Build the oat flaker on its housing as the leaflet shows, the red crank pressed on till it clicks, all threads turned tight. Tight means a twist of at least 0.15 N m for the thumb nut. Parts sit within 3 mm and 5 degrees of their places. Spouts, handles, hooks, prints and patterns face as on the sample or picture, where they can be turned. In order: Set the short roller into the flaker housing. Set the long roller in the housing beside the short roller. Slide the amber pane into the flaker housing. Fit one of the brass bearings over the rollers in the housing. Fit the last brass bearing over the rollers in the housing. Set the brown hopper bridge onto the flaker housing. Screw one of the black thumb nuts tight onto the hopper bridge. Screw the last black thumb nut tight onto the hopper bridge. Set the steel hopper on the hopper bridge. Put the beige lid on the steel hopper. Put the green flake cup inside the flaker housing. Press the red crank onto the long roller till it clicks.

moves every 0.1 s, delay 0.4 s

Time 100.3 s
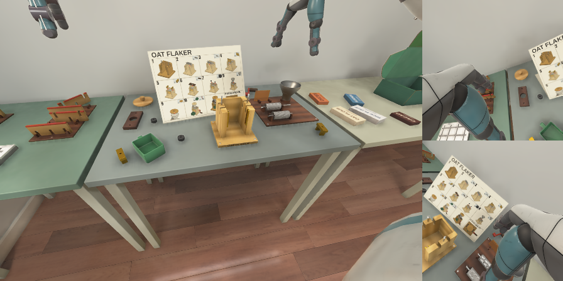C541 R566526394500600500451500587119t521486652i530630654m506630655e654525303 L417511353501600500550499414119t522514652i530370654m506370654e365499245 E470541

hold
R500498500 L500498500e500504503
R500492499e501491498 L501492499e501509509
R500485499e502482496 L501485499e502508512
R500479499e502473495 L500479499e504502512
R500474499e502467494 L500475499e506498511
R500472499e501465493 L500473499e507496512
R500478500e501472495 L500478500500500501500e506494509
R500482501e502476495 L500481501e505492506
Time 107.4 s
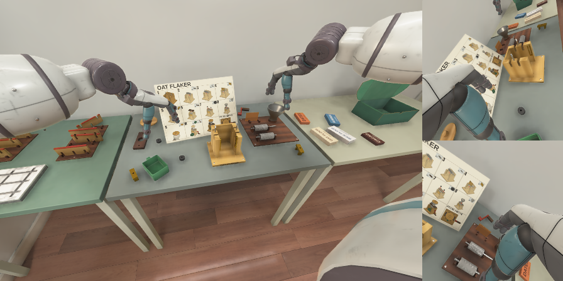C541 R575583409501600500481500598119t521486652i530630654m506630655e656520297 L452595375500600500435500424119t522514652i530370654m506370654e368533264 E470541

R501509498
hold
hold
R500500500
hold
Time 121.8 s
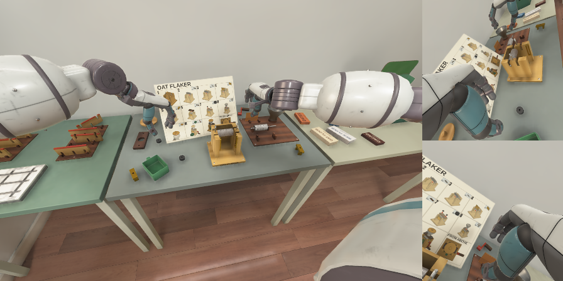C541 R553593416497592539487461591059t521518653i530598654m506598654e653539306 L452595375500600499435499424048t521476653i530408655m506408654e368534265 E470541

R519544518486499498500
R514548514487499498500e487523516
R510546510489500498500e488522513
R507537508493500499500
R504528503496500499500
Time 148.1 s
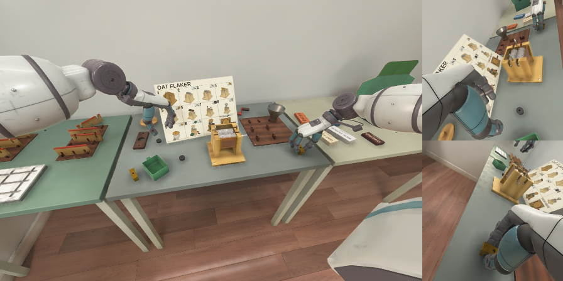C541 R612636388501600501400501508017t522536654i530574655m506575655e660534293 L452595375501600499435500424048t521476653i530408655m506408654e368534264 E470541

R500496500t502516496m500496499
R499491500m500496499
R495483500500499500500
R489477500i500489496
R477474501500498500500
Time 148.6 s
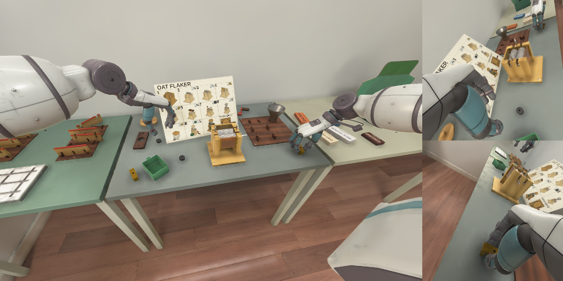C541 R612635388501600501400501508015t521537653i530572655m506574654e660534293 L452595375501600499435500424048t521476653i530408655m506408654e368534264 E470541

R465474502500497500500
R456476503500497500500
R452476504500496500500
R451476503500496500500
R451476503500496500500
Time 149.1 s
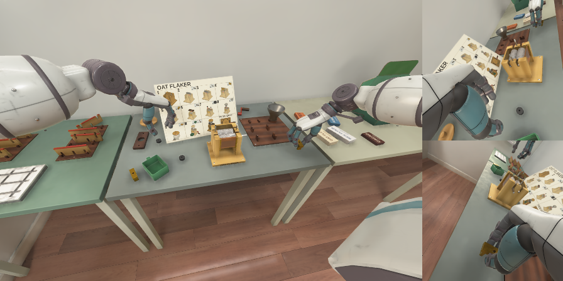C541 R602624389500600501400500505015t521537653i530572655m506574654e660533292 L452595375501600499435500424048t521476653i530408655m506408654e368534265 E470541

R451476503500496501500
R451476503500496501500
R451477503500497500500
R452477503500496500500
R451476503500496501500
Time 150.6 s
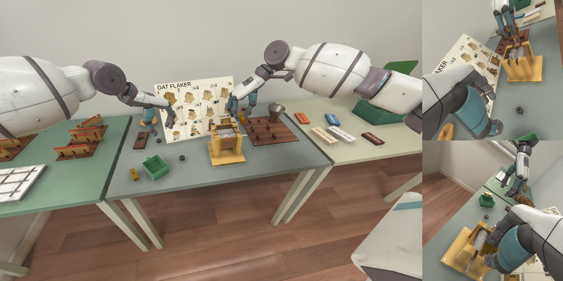C541 R531594395500600500401500485015t521537653i530572655m506574654e636549326 L452595375501600499435500424048t521476653i530408655m506408654e368534264 E470541

hold
Rt504515496
hold
hold
R500501499500501500500
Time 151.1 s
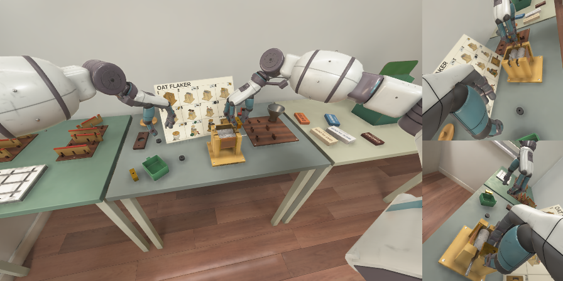C541 R530599395500600501401500486015t521537653i530572655m506574654e636550326 L452595375501600499435500424048t521476653i530408655m506408654e368534264 E470541

R499503499500502500500
R499505499500502500500
R499507499500502501500
R500507499
R501505499
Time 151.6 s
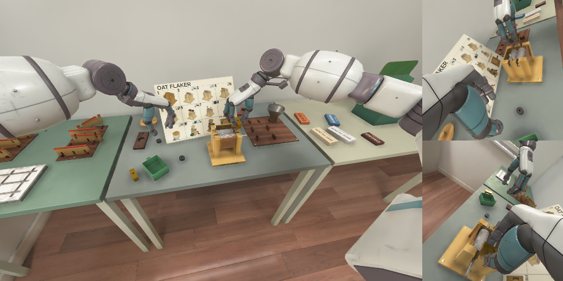C541 R530600394500600501401500487015t522537653i530572655m506574654e636550326 L452595375501600499435500424048t521476653i530408655m506408654e368534264 E470541

R500503500
R500501500
hold
hold
R500503500
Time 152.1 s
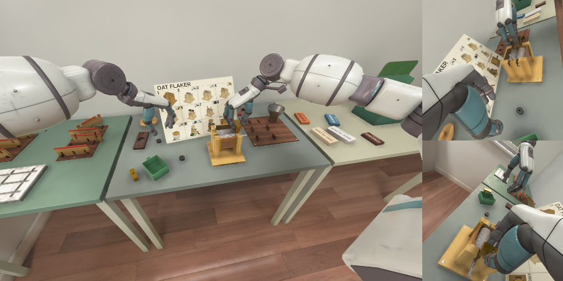C541 R530603394499600501401499489015t522537653i530572655m506574654e637551325 L452595375501600499435500424048t521476653i530408655m506408654e368534264 E470541

R500507500
R500512500
R500514500
R500511500
R500507500
hold
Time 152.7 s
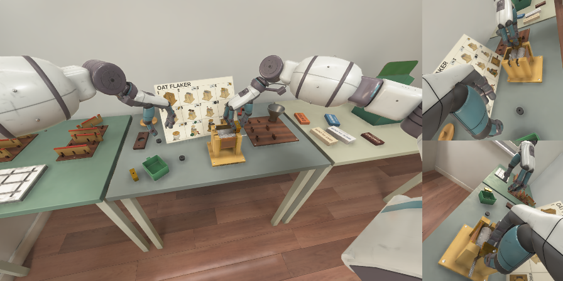C541 R530605394499600501401499489015t522537653i530572655m506574654e637551325 L452595375501600499435500424048t521476653i530408655m506408654e368534265 E470541

hold
hold
R500500500t502511497i500492498
Rt501504499i500497499m500499499
Rt500499500i500500499m500501500
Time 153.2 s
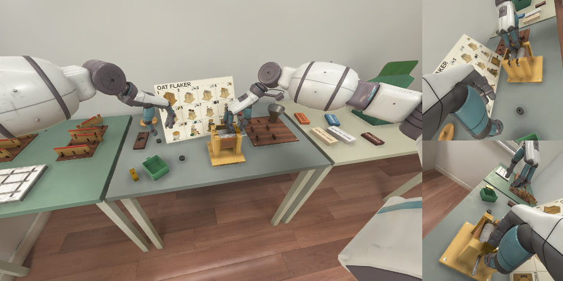C541 R530609394499600501401499489015t522537653i530572655m506574654e637552325 L452595375501600499435500424048t521476653i530408655m506408654e368534265 E470541

Ri500501500
Rm500501500
Rt500499500i500501500m500501500
Rt500497500i500503500m500503500
Rt500494499i500508499m500507500
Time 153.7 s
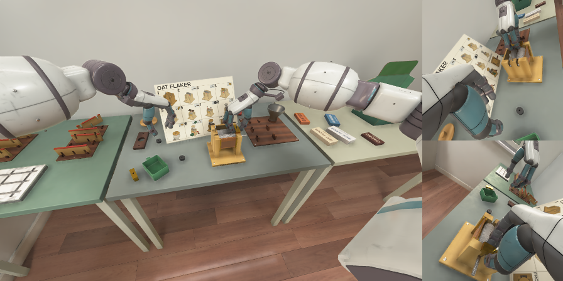C541 R530609394499600501401499489018t522535654i530574655m506575654e637552325 L452595375501600499435500424048t521476653i530408655m506408654e368534265 E470541

Rt500496500i500508500
Rt500499500
Rt500503500i500502500
hold
hold
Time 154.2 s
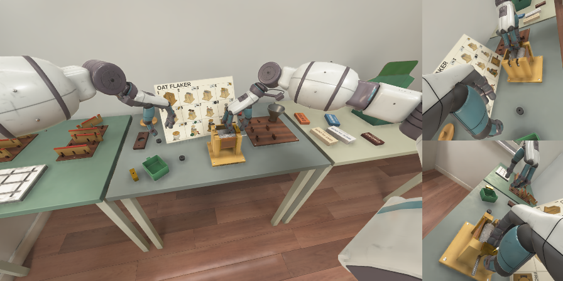C541 R530609394499600501401499489030t521531653i530581655m505581654e637552325 L452595375501600499435500424048t521476653i530408655m506408654e368534265 E470541

R500494500t500498500i500502500m500503500 L492499497
R499487499t500498500 L483498493
R496479493 L469497488e484500479
R492474484499498499500e501492500 L457496483e480500472
R485474472499496499500 L449494480e477501465
R478477463500495500500 L447493479e478502464
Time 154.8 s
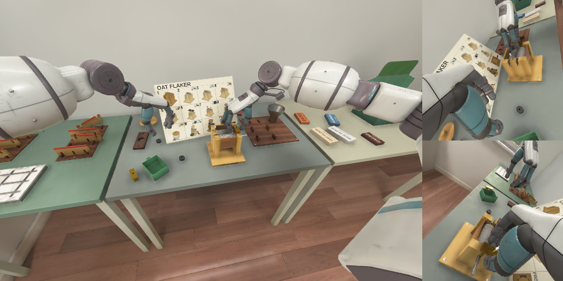C541 R530607394499600501401499489032t521532653i530584655m505584654e637552325 L449595374501600499435500424048t521476653i530408655m506408654e366535262 E470541

R472487460500494500500 L447495479e480504465
R466493465500494500500 L447495480e482504466
R458502474499494500500 L447495481e484502466
R451510481499494500500 L447496481e486503468
R447514486499494500500 L447494481e488502470
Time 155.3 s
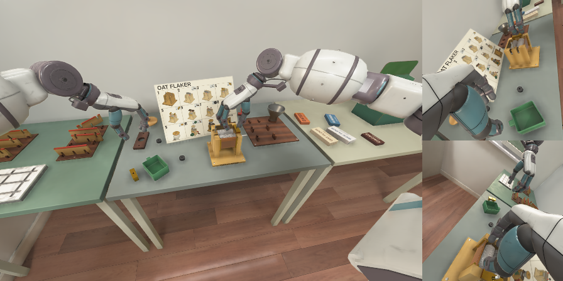C541 R521595380500600501402500482033t521531653i530585655m505585654e637549325 L423592364501600499435500424048t521476653i530408655m506408654e355535245 E470541

R446516487499494500500 L447495480e489504470
R446515488500494501500 L449494481e491501472
R447515487500494501500 L453495482e493501476
R447514488501494501500 L465495487
R447516488501494500500 L477499491
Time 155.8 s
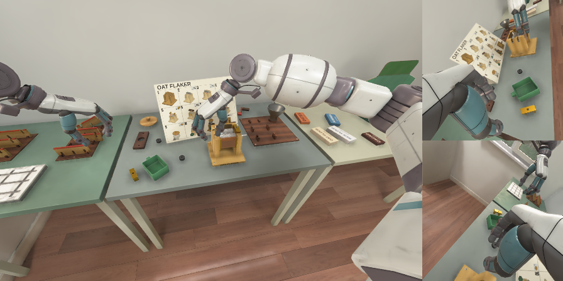C541 R495599369500600499404500471033t521531653i530585655m505585654e621555338 L395589353501600499435500424048t521476653i530408655m506408654e347537227 E470541

R447516488500494500500e451514519 L490500496
R447515488500493501500e450512516 L497500499
R447515488500494501500e448511514
R447515488500494501500e448511511
R447516487501494500500
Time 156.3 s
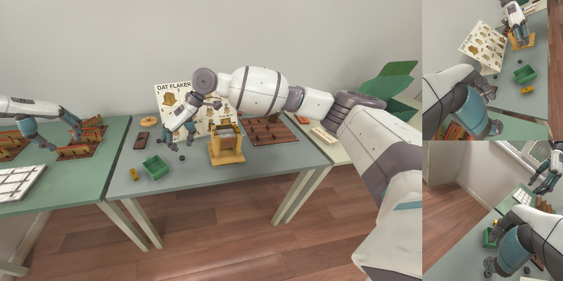C541 R466608363501600499408500460033t521531653i530585655m505585654e596564350 L378587347501600499435500424048t521476653i530408655m506408654e345538219 E470541

R446515487501494500500
R447516488501494501500
R451516489500495501500e451509501
R461518491500496501500e460508499
R472519493501497501500e472508498
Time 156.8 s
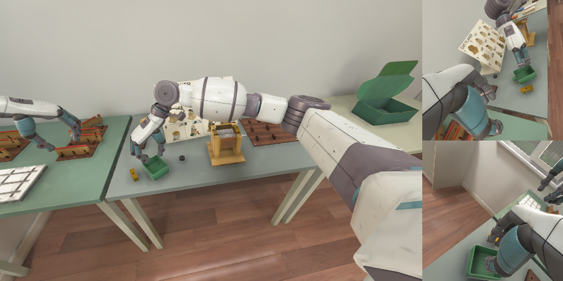C541 R437617357501600499414501450033t521531653i530585655m505585654e567570356 L378587347501600499435500424048t521476653i530408655m506408654e345538220 E470541

R485518496501498501500
R495513499
hold
R501502500
hold
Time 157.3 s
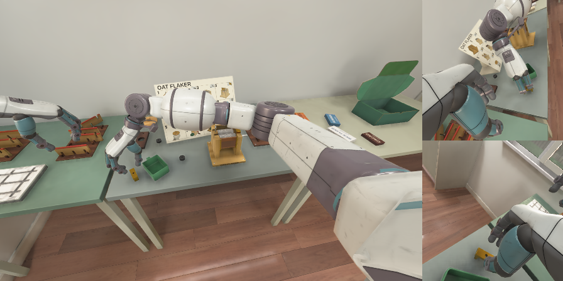C541 R419626352501600500418500443033t521531653i530585655m505585654e548575356 L378587347501600499435500424048t521476653i530408655m506408654e345538220 E470541

hold
R500502500
R500505500
R500510500
R500514500500499500500
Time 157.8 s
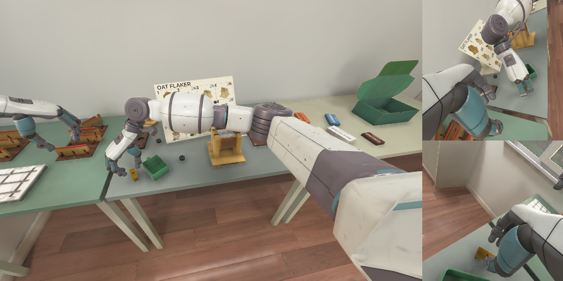C541 R418627353500600500418500443033t521531653i530585655m505585654e548576356 L378587347501600499435500424048t521476653i530408655m506408654e345538219 E470541

R500516500
R500514500
R500511500
R501508500
hold
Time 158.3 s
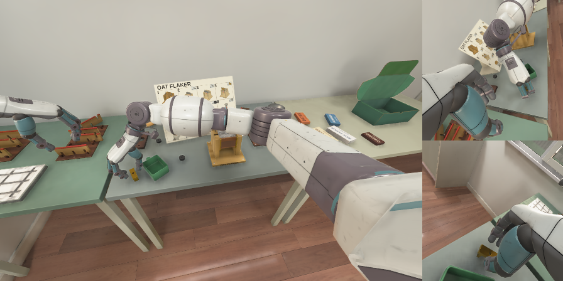C541 R418633353500600500418500443033t521531653i530585655m505585654e548579355 L378587347501600499435500424048t521476653i530408655m506408654e345538219 E470541

hold
hold
Rt500504500i500496500m500497500
Rt500505500i500495500m500495500
Rt500505500i500495500m500495500
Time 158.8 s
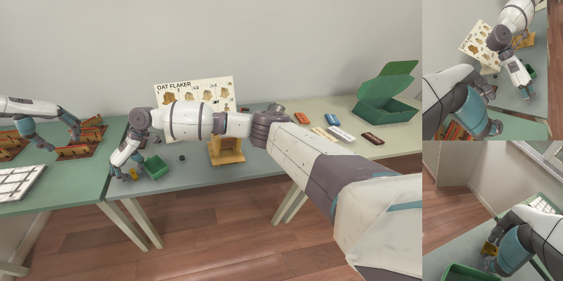C541 R419637353500600500418500443033t521531653i530585655m505585654e548580354 L378587347501600499435500424048t521476653i530408655m506408654e345538219 E470541

Rt500504500i500495500m500495500
Rt500504500i500495500m500495500
Rt500504500i500495500m500495500
Rt500499500m500495500
Rt500502499m500499499
Rt501508498i499495498m500499499
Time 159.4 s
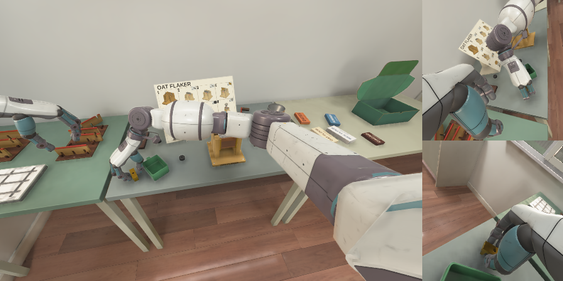C541 R419636353500600500418500443020t522537653i530578655m505578654e548580354 L378587347501600499435500424048t521476653i530408655m506408654e345538219 E470541

Rt501515496i499493497m501498498
Rt501515496i499492497m501497499
Ri500491497m500496498
hold
hold
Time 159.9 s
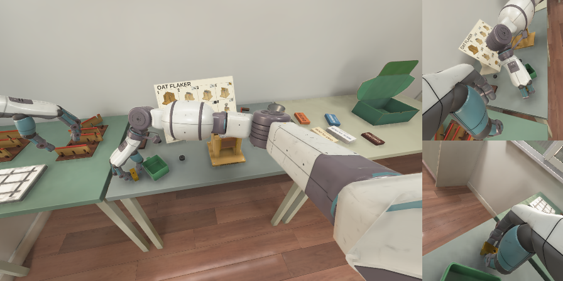C541 R419637353500600500418500443016t522538653i530575655m505575654e548580354 L378587347501600499435500424048t521476653i530408655m506408654e345538219 E470541

hold
hold
hold
R500495500
R500490500
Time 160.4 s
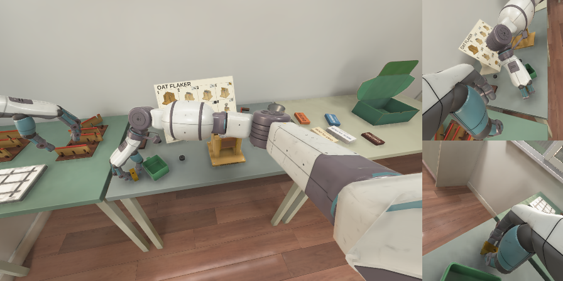C541 R419637353500600500418500443015t521539653i530575654m505575654e548580354 L378587347501600499435500424048t521476653i530408655m506408654e345538219 E470541

R503480502500501500500e504488504
R508471503500502500500e509484505
R516463507500503500500e518481506
R525461511499505500500e526481506
R533464515499506500500e535482504
R539469517500507500500e540484502
R544476519500507500500e544487499
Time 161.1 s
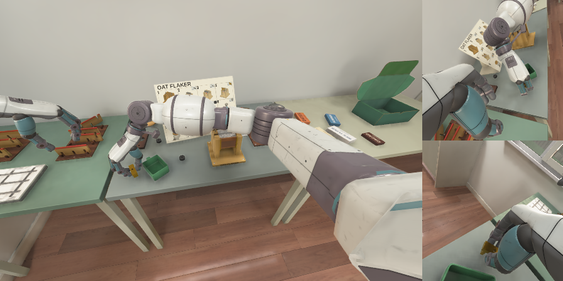C541 R421627354500600500417500444015t521539653i530575654m505575654e552574356 L378587347501600499435500424048t521476653i530408655m506408654e345538219 E470541

R547481521499507500500e546489496
R548483522499507499500e546489494
R549485522500507499500e545489492 L500500500
R549485522500507500500e544489490
R549484522500507500500e542488489
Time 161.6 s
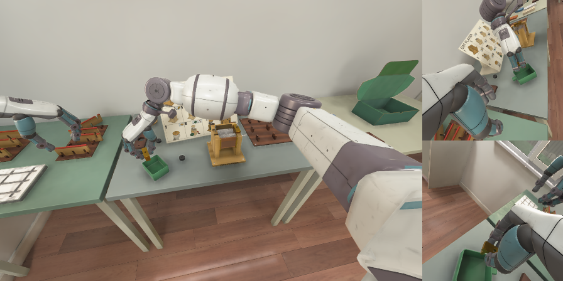C541 R441610362499600500411499455015t521539653i530575654m505575654e574566356 L378587347501600499435500424048t521476653i530408655m506408654e345538219 E470541

R549485522500507499500e540488488
R548484522500507499500e540488486
R548484522500507500500e537488485
R548484521499507500500e536488484
R549484522499507499500e534488483
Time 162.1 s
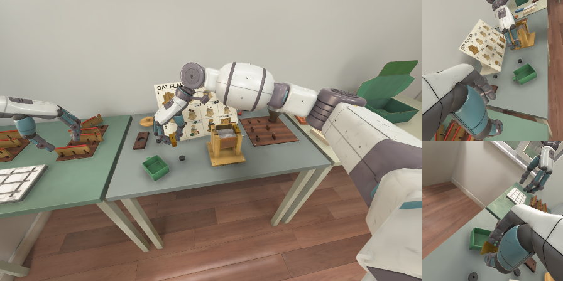C541 R467602373499600500406499467015t521539653i530575654m505575654e598560350 L378587347501600499435500424048t521476653i530408655m506408654e345538219 E470541

R547485521500506499500e531489483
R541491519500505500500e526491485
R533499515500505500500
R520508509
R509514504500501499500
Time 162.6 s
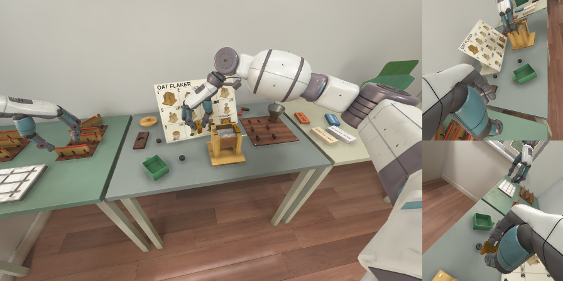C541 R493594385499600500402499479015t521539653i530575654m505575654e617554341 L378587347501600499435500424048t521476653i530408655m506408654e345538219 E470541

R502516501
R500512501
hold
hold
hold
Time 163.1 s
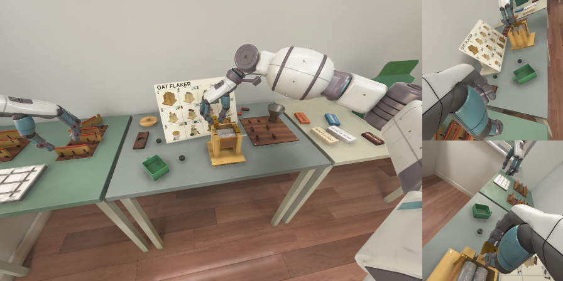C541 R506596390500600499401499485015t521539653i530575654m505575654e623554337 L378587347501600499435500424048t521476653i530408655m506408654e345538219 E470541

hold
R500502500
R500504500500501500500
R500506500
R500507499
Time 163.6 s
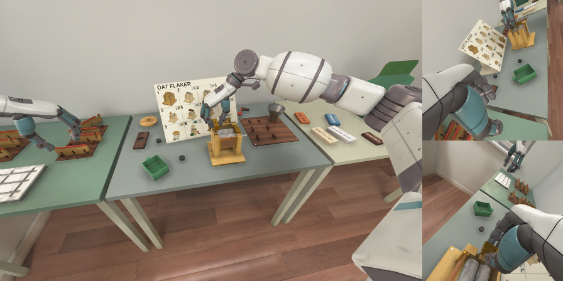C541 R506598390500600500401500485015t521539653i530575654m505575654e623554337 L378587347501600499435500424048t521476653i530408655m506408654e345538219 E470541

R500507499
R500505500
hold
hold
hold
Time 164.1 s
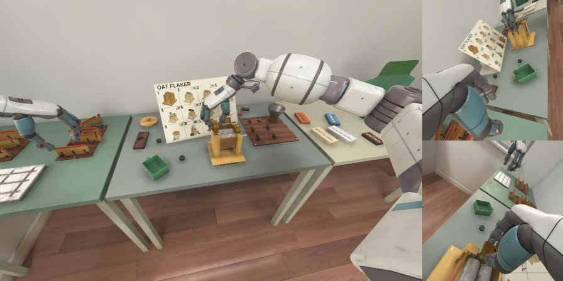C541 R506601390500600500401500486015t521539653i530575654m505575654e624555336 L378587347501600499435500424048t521476653i530408655m506408654e345538219 E470541

R500503500
R500508500
R500513500
R500514500
R500511499
R500506499
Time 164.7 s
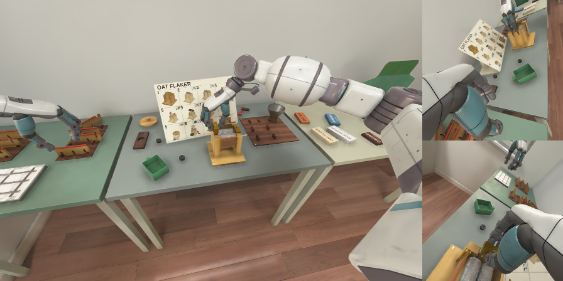C541 R506603390500600500401500486015t521539653i530575654m505575654e624556336 L378587347501600499435500424048t521476653i530408655m506408654e345538219 E470541

R500502500
hold
R500500500
hold
Rt501510497i500493498m500497499
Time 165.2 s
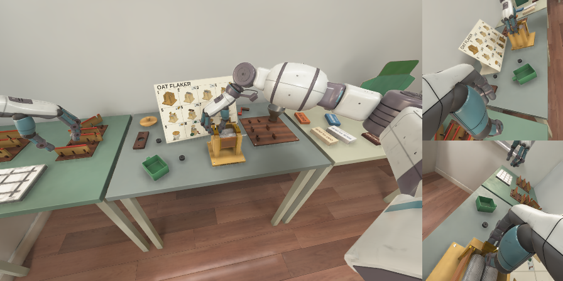C541 R506609390500600500401500486015t521539653i530575654m505575654e624557336 L378587347501600499435500424048t521476653i530408655m506408654e345538219 E470541

R500500500t500503499i500498499m500499500
Rt500499500i500501500m500501500
hold
Ri500501500m500501500
Rt500499500i500501500m500501500
Rt500497500i500503500m500503500
Rt500495500i500504500m500504500
Rt500497500i500504500
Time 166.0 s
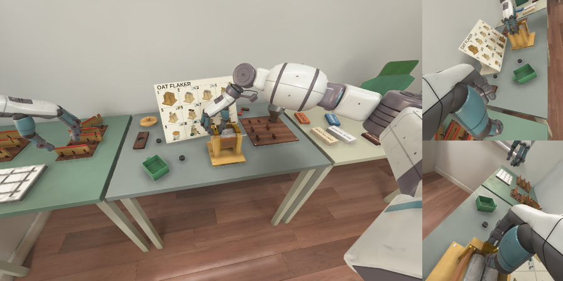C541 R506609390500600500401500486019t521538653i530577655m505577654e624557336 L378587347501600499435500424048t521476653i530408655m506408654e345538219 E470541

Rt500499500m500502500
hold
Ri500501500
Rm501501500
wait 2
R500494500t500496500i500504500m500504500
R499487499t500493500i500507500m500507500
R496478494t500490500i500510500m500510500e500491501
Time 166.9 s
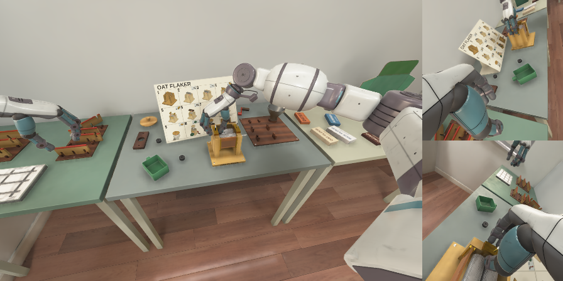C541 R506609390500600500401500486028t521534653i530582655m506582654e624557336 L378587347501600499435500424048t521476653i530408655m506408654e345538219 E470541

R490472488t500489500i500510500m500511500e499490502
R481473480t500489500i500511500m500511500e496494504
R472480476500501500500t500489500i500511500m500511500e490497508
R463491484t501489500i500511500m500510500
R457501496499501501500t501491500i500508500m500508500
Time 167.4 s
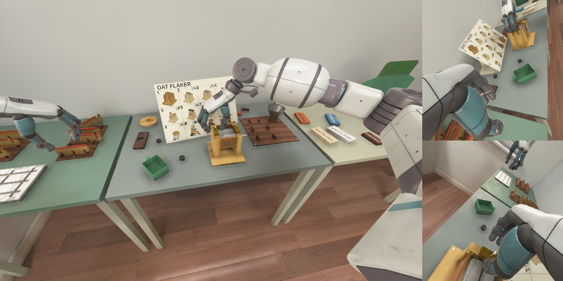C541 R504601388500600500401500486049t521524653i530593655m506593654e623555336 L378587348501600499435500424048t521476653i530408655m506408654e345538219 E470541

R453512508499501501500
R450516517
R449518519t500499500e452511521
R449518519501501501500e453509518
R449517519501502501500e452510516
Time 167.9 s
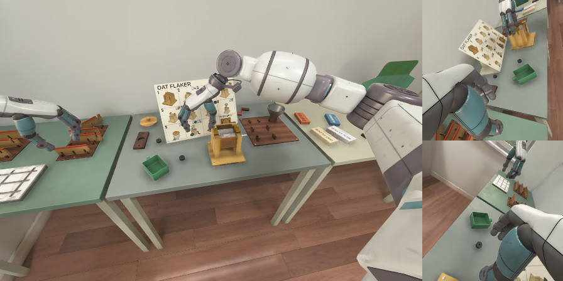C541 R484597383499600499401499488078t522509653i530607655m506607654e611557344 L378587347501600499435500424048t521476653i530408655m506408654e345538220 E470541

R449518519e452511513
R449519519501501501500e450510511
R449519519e449509509
R450519519501501501500e448509507
R449518519e446508504
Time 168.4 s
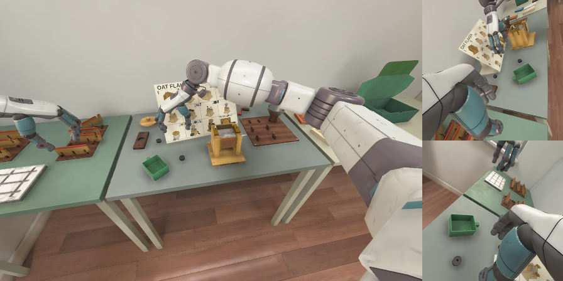C541 R457607393499600498401499489080t522508653i530608655m506608654e584563354 L378587347501600499435499424048t521476653i530408655m506408654e345538220 E470541

R449517520502502501500e444506502
R449518519e443505499
R451519519e441505496
R453519518501501501500e442505493
R462521515e450505492
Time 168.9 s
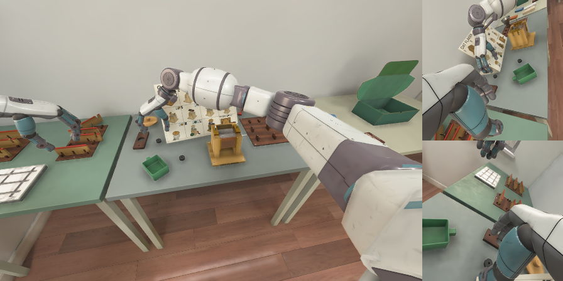C541 R430617403498600499400498491080t522508653i530608655m506608654e555567358 L378587347501600499435500424048t521476653i530408655m506408654e345538220 E470541

R472523511
R485518507
R496513503
R501507502
hold
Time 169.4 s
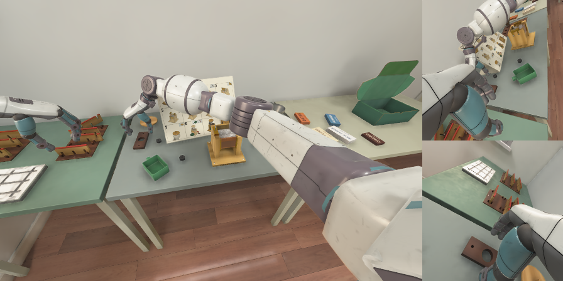C541 R408627412498600499400498492080t522508653i530608655m506608654e527570354 L378587347501600499435500424048t521476653i530408655m506408654e345538219 E470541

hold
hold
hold
R500503500t500503500i500498500m500498500
R500506500t500506500i500495500m500495500
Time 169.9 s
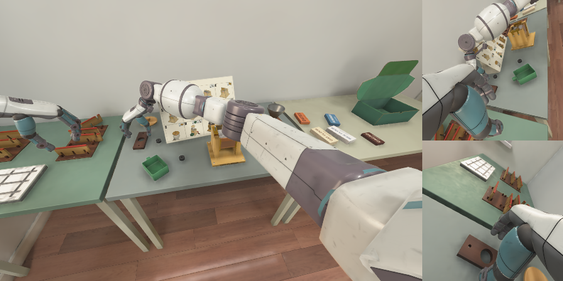C541 R407631413498600500400498492080t522508653i530608655m506608654e524571353 L378587347501600499435500424048t521476653i530408655m506408654e345538220 E470541

R500511500500501500500
R500515500t500505500i500495500m500495500
R500517500t500504500i500495500m500495500
R500515500t500504500i500495500m500495500
R500510500t500504500i500495500m500495500
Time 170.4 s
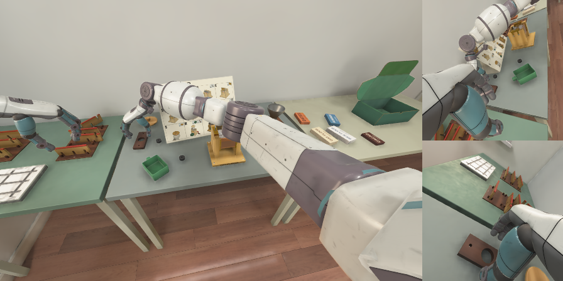C541 R407633413498600500400498493071t522512653i530603655m506604654e524573353 L378587347501600499435500424048t521476653i530408655m506408654e345538220 E470541

R500505500t500504500i500495500m500495500
Rt499504500i500495500m500495500
Rt499504500i500495500m500495500
R499502500t500505500i500495500m500495500
Rt500501500i500499500m499500500
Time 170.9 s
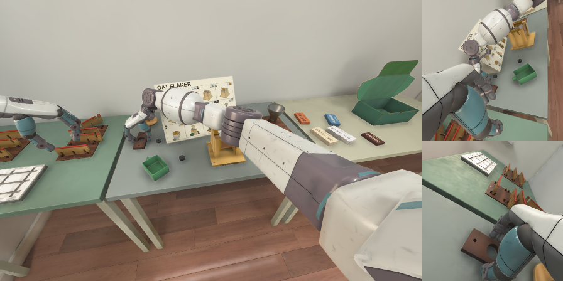C541 R407640413498600500400498493058t522517653i530596655m506596654e523576352 L378587347501600499435500424048t521476653i530408655m506408654e345538220 E470541

Rt500507499i500497499m500499499
Rt501515498i499493498m500497499
Rt501520497i499489498m500495499
Rt501518498
R500501500t501519498i500488499m500494499
R500496500i500488498
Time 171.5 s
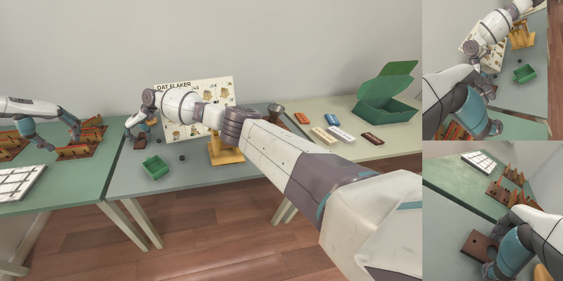C541 R407640413498600500400498493052t521519653i530591654m506592654e523576352 L378587347501600499435500424048t521476653i530408655m506408654e345538220 E470541

R500489499
R505479495500503500500e517489508
R511472489500506500500
R520468480500511500500
R528468472500515500500
R534469470500518500500e562482510
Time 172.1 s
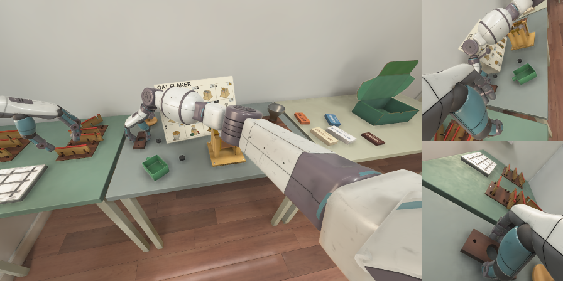C541 R407637412498600500400498494051t521520653i530591655m506592654e526573353 L378587347501600499435500424048t521476653i530408655m506408654e345538219 E470541

R537471472499519501500e560481506
R542473481499519501500
R548477490499518500500
R552478497499518500500
R553478500499519500500
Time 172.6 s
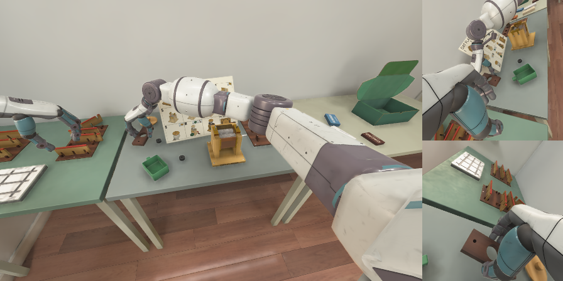C541 R420620400498600501402498519051t521520653i530591655m506592654e556565358 L378587347501600499435500424048t521476653i530408655m506408654e344538219 E470541

R553479501499519499500e547485492
R553479501499519499500e546484490
R553478502499519499500e542485489
R554479502499519499500e541488487
R554479502499519499500e541489485
